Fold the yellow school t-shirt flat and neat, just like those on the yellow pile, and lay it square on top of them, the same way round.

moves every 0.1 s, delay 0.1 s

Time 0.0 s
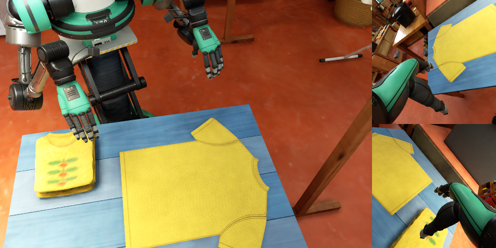C552 R427683397499600500547500412096t515488623i521606624m504606625r487607622l472604602e362698436 L515685465500600500452500588096t515512623i521394624m504394625r487393622l472396602e506703539

hold
B501504497
B503514488
B505527475
B508540464
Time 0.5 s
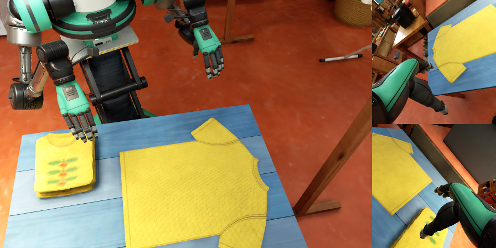C552 R426683397500600500545500411096t515488623i521606624m504606625r487607622l472604602e363698438 L516685464500600500454500589096t515512623i521394624m504394625r487393622l472396602e508703539

B511551455
B513559448
B514562444
B514561445
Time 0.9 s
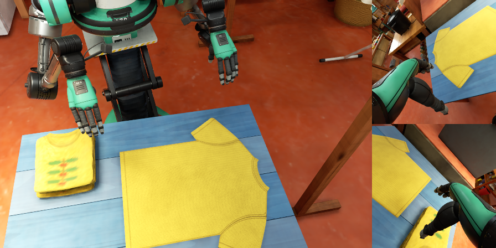C552 R432683402499600500533500406096t515488623i521606624m504606625r487607622l472604602e373698449 L530685456500600500466500594096t515512623i521394624m504394625r487393622l472396602e529703532

B513557448
B511549455
B509539465
B505526477
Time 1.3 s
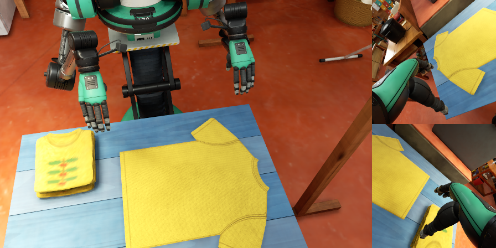C552 R438683406499600500519500402096t515488623i521606624m504606625r487607622l472604602e388698463 L543685445499600500480500598096t515512623i521394624m504394625r487393622l472396602e555703519

B502513489
hold
L496498501
hold
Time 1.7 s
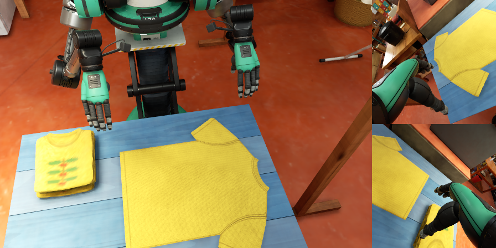C552 R438683407499600500517500401096t515488623i521606624m504606625r487607622l472604602e390698464 L544685444500600500482500598096t515512623i521394624m504394625r487393622l472396602e558703517

hold
hold
hold
hold
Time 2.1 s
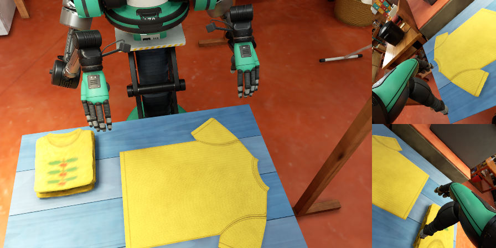C552 R439683407499600500517500401096t515488623i521606624m504606625r487607622l472604602e390698464 L544685444500600500482500598096t515512623i521394624m504394625r487393622l472396602e558703517

hold
hold
hold
R502505500500498500500t500503501i500499500m500499500r500498500l500499501 L499502497t500497501i500501500m500501500r500502500l500501501e503498501
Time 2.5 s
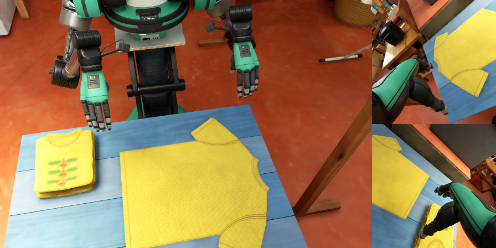C552 R439683407499600500517500401096t515488623i521606624m504606625r487607622l472604602e390698464 L544685444500600500482500598096t515512623i521394624m504394625r487393622l472396602e558703517

R503510499500496500500t500508502i500496501m500498500r500496500l500497501 L498505493t500492502i500504501m500502500r500504500l500502501e506496502
R504514498500494500500t500501500i500497501m500499500 L497507491t500498501i500501501l500502501e508495503
R504515498500493500500t500509502i500492502m500495500r500496500l500497502 L497508491500499500500t500490502i500506502m500505500r500504500l500503502e508495503
R505517499500493500500t500501500i500497500m500498500r500498500l500502500 L496510491t499500500i500503501m500502500r500502500l500499500e511493505
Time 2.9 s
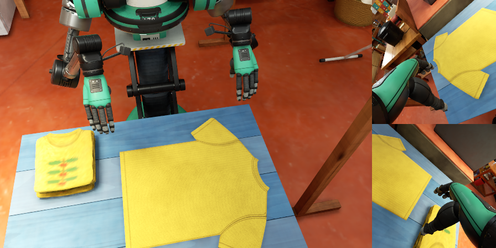C552 R440688406499600500525500403095t515493624i521601626m504604625r488602622l472601604e388699467 L543688441500600500482500598095t515507625i521397625m504396625r488397622l472398604e561701518

R505519499500492499500t500504500i500495500m500495500r500495500l500498502 L495512490500499500500t500497500i500502500r500504500l500503502e512492506
R505520498500492499500m500495500 L494513491t500488502i500504501m500502501r500504500l500503502e507495505
R505521498500491499500t500503500i500496500r500495500l500496502 L493515492500499500500t500498499i500499499m500505500r500505500
R506522498500490500500t500504500i500496500m500495500r500495500 L491518494500499500500t500499499i500503499r500504500l500504502
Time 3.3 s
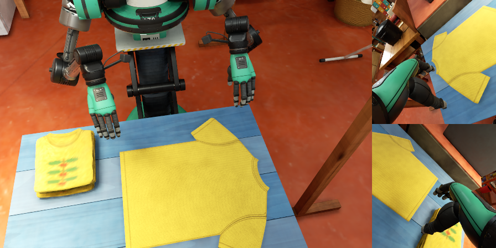C552 R442695405499600500534500406086t515497624i521596626m504599625r488598622l472599605e387701471 L541692437500600500481500598082t515499626i521404627m504399626r488402622l472401605e564699519

R505523498500490500500t500505500i500496500m500495500r500495500l500497502 L488521496499498500500i500503498m500506499r500505500l500502501
R505523498500490500500i500496500m500495500r500495500l501494503 L486524498499498500500t500499499m500505500r500505500l500502501
R504523499499489499500t500504500i500496500m500495500r500495500l501496502 L485527499500497500500t500496500i500505499m500505500r500505500l501504502
R504523499499489499500t500504500i500496500m500495500r500495500l500496502 L484530500500497500500t500495500i500503500m500505500r500505500
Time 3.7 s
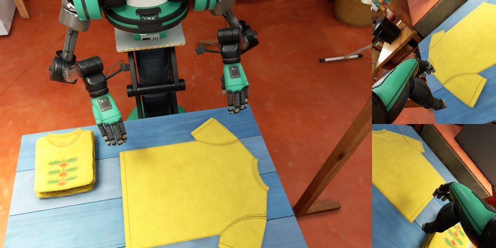C552 R444704405499600500547501412075t515502625i521591626m504593625r488592622l472594607e384703476 L536701435500600500478500598077t515500624i521408626m504406625r488408621l472404607e562701522

R503523499500489499500t500507500i500496500m500493500r500495500l500494501 L484531501t500495500i500504500m500505500r500505500l500506502
R503523499500489499500t500504500i500496500m500495500r500495500l500496501 L486530503500498500500t500495500i500504500m500505500r500505500l500503501
R501523499500489500500t500506500i500496500m500495500r500495500l500495501 L489528504500497500500t500495500m500505500r500505500l500507501
R500522500500493500500i500496500m500495500r500495500l500494500 L491526504t500495500i500504500m500505500r500505500l500506501
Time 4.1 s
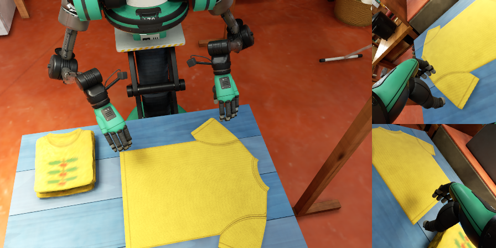C552 R445714404500600500561500421063t515508625i521586626m504586625r488586622l473588609e382704480 L530714436500600501475499597066t515494624i521413626m504412625r488414621l472410609e559704527

R500521500500497500500t500506500i500496500m500495500r500495500 L493524504t500496500i500504500m500505500r500505500l500506500
R501521500i500496500m500495500r500495500l500496500 L495522503t500496500i500504500m500505500r500504500l500504500
R501519500t500504500i500495500m500495500r500495500l500495500 L496520503t500496500i500505500m500505500r500504500l500504500
R500518500t500504500i500495500m500495500r500495500 L496519503t500496500i500505500m500505500
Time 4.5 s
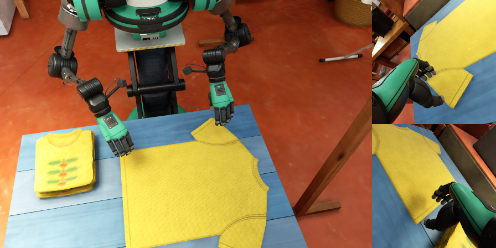C552 R445724404499600500564501424051t515514625i521581626m504579625r488579622l473581609e381705483 L528724437500600500474500596054t515488624i521419626m504419625r488420622l473418609e556705534

R500517500t500504500i500495500m500495500r500495500l500496500 L496517504t500496500i500505500m500505500r500503500l500503500
R500516500t500504500i500495500m500495500l500497500 L497516504t500499500i500501500m500501500
R500514501t500504500i500495500m500495500r500496500l500496500 L497514503t500492499i500505499m500502499r500503500l500502500
R500512500t500504500i500495500l500497500 L498512503t500499500i500502500m500502500
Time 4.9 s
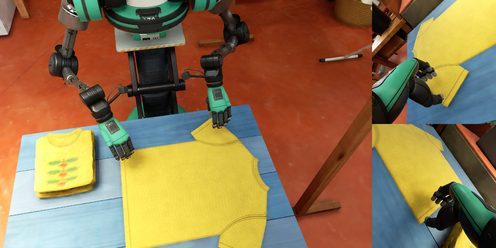C552 R445730404499600500564501424040t515518625i521574626m504573625r488574622l473576609e380706486 L526731439500600500474500596046t515484624i521423625m504422625r488423622l473421609e555705537

R500511500i500497500m500499500r500497500l500497500 L498510502t500497500i500502500m500501500r500502500l500502500
R500510500t501513497i500493498m500496499 L499509502t501491499i500506500m500504500
R500508500t500501500i500499500m500499500 L499508502t500499500i500501500m499500500
R500505500t500508498i500495499m500497499 Lt500492499i500504499m500503500
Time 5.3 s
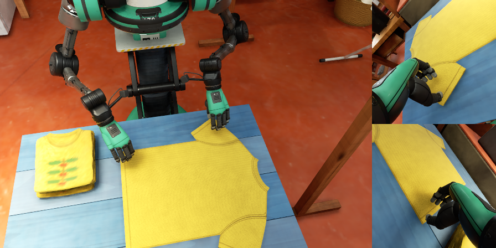C552 R445734404499600500564501424028t516526623i521569625m504570625r488571622l472573609e380706487 L526734439500600500474500596036t516478624i521428625m504425625r488425622l473423609e555705539

Rt499496501i500502501m500501500 Lt499504500i500497500m500500501
L500500500
Rm500501501 Lt500505501
hold
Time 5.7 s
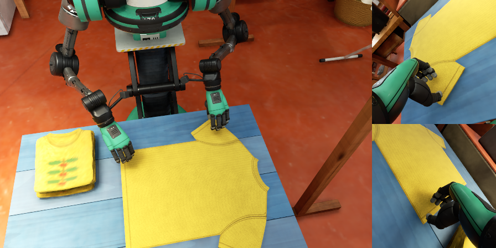C552 R445735404499600500564501424031t515524624i521570625m504570625r488571622l472573609e381706487 L526735439500600500474500596040t515481624i521426625m504425626r488425622l473423609e555705539

R500501500500500499500 L500501500m500500499
R500504500499500499500 L500503500499500500500
R499507500 L500506500
R500509500499500499500 L500509501499500500500
R500510500499500499500 L500510501498500500500
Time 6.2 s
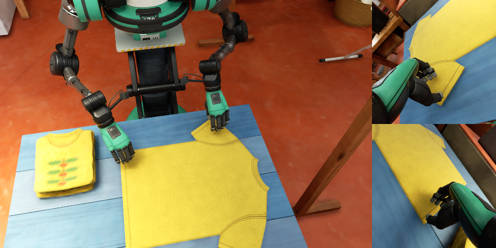C552 R445737404500600499564499424032t515523624i521570625m504570625r488571622l472573609e380706488 L526737439500600500474500596041t515481625i521426625m504426625r488425622l473423609e554705540

R500511500499500499500 L499510501498500499500
R500510500499500499500 L499509500
R500508500499500499500 L500508500499500500500
R500506500 L500506500t500499500
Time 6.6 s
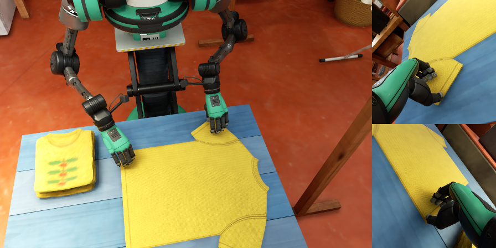C552 R445741404502600498565497424032t515523624i521570625m504570625r488571622l472573609e380707490 L526740439501600497474503596041t515481625i521426625m504425625r488425622l473423609e554705542

hold
hold
Lt501499500
hold
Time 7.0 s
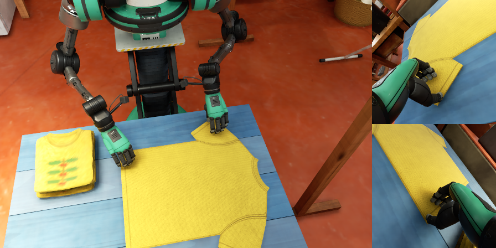C552 R445742404502600497565497424031t515524624i521570625m504570625r488571622l472573609e380707491 L525740439500600497474503596041t514482624i521426625m504425625r488425622l473423609e554705542

Rt500501501i500499500m500498500r500499500l500498500 Lt501497500i500502500m500502500r500503500l500502500
R501502499t501504499i500497499r500494500l500493500 L501504499t501494500m500501500r500506500l500506500
R501502498t501510498i500494499m500497499 L501502498t502485498i500507499m500503500
R502502498t502519495i500490498m500495498r500494500l500495500 L501502497t503473493i500513497m500506499r500504500
R502502498t502523493i500488497m500493498 L501502497t504467489i500517496m500509498r500503500l500503500
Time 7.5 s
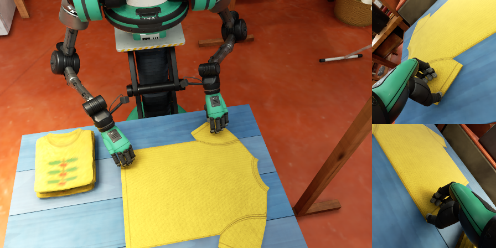C552 R445742404502600498565497424026t515527624i521567625m504569625r488566622l472567609e380707490 L526740439501600497474503596035t514478624i521428625m504427625r488430622l472428609e554705542

R502501498t502522492i500488496m500492498r500498500l500498500 L501501497i500515496m500509498r500504500l500504500
Ri500491497m500494499r500497500l500497500 L501500498t501488496m500508499r500505500l500506500
R501500499t501508497m500495499r500496500l500496500 L501500498t500495499i500508498r500506500l500506500
R501500498i499492498 L501500497i499509498m500504500r500505500l500505500
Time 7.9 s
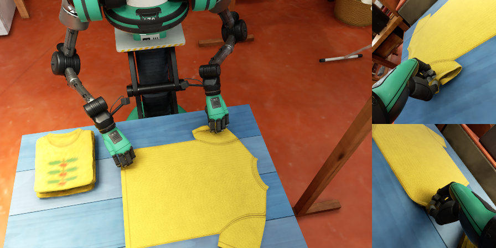C552 R446742403502600498565497424000t517546619i521559623m504561623r488562622l472564609e381707490 L526741438501600497474503596000t517453618i521439623m504438623r488435622l472433609e554705541

R502500498r500497500l500497500 L501500497t500496499r500505500l500504500
R502500498t501510496i499490497m500496499r500498500l500497500 L500500497t500495499i499510498m500503500r500504500l500504500
R502500498r500498500 L500500497
R501500498t501514494i500488496m500495499r500498500 L501500497t501491496i500512496m500503499r500502500l500503500
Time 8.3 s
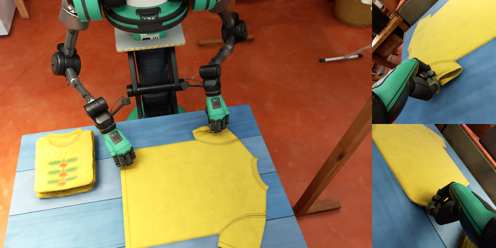C552 R447742402502600498565497424000t517545619i520558624m504559623r488558622l472560609e382707489 L526741437501600497474503596000t517454619i520440624m504441623r488440622l472438609e554705540

R501500498t502516493i500487496m500495499r500498500l500498500 L501501498t501487494i500514495m500504499r500503500l500503500
R501500498t502517492i499486495m500494498 L501501498t501485494i500515495m500505499
R502500498t502518491i499484494m500494498r500498500l500498500 L501501497t501483492i499516494
Rm501494498r500498500l501498500 L501501497t501483491i499517493m501505498r500502500l500501500
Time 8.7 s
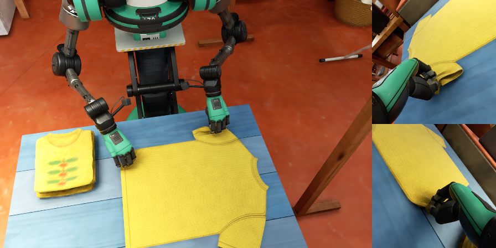C552 R447742402502600498565497424000t517546620i521558624m504557623r488556622l472558609e382707488 L527741436501600497474503596000t518453620i521440625m504444623r488444622l472442609e554706539

Rt502517492i500484494 Lt501484492i499518493r500502500l500502500
Rr500498500 Lt501486493i499517494
Rt501518491m500494498l500499500 Lt501484492i499518493
Rt501520490i498483493m500493497 Lt501482491i499519493m500505498
Rl500499500 Lr500501500
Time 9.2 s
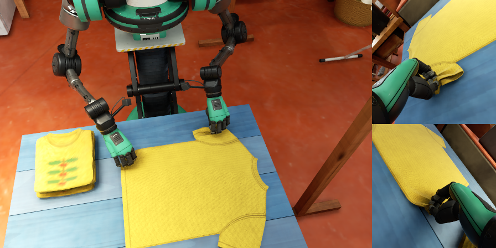C552 R448742401502600498565497424000t518546620i522558625m505556624r488553622l473556609e383707488 L527741435500600497474503596000t518453620i521440625m505444623r488446622l472444609e553706539

Rt501521489i498482493r500499500 Lt501481490m500506498
Rm500493497l500499500 Li498520492l500501500
Lm500505498r500501500
Lt501480490
Rt502522489i498482493m500493497r500499500l500499500 Ll500501500
Li497521492
Ri497481492m501493497 Lm500505498r500501500
Rm501492497r500499500l500499500
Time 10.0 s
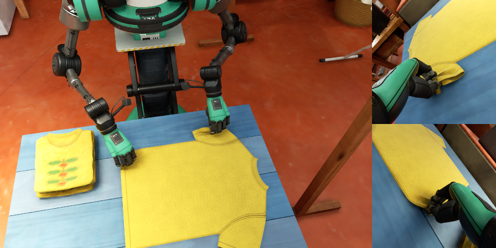C552 R447742401502600497564497424000t518546621i523558626m504555624r488552622l472554609e382707488 L527740435500600496474504596000t518452620i522439626m504447623r488447622l472446609e553706539

Ri498480492 Lt501480489l500501500
Lt501479489i499522491r500501500
Rt503522488
hold
Rt502523488r500499500
Lr500501500l501501500
Rl500499500 Li496523491m501503499
L500500499
